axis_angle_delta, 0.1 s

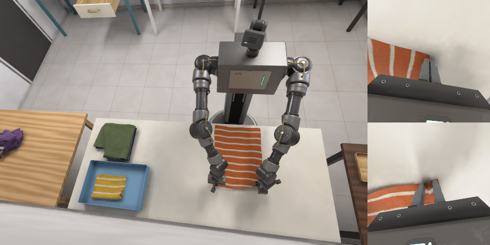R 661 -139 816, 17 0 -99, 2 -100 0, 20. L 646 138 822, 0 0 -100, 100 1 0, 2. Base. Camera 879 -155 2270, -41 -16 -90, -13 98 -12

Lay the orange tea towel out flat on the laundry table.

right position: 0.1 -0.3 0.0; rotation: -0.05 0.91 0.41 0.2; gripper: 2.7
left position: 0.0 0.0 -0.3; gripper: 0.0
base: 0.0 0.0 0.0
